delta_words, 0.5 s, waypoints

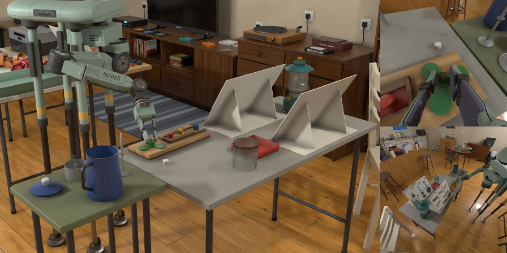R -171 857 2043, 25 67 -70, -94 0 -34, 25. Base. Camera 920, 0 37 93, 100 0 0

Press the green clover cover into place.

R right 0 tipaway 0 open 17 B500500500
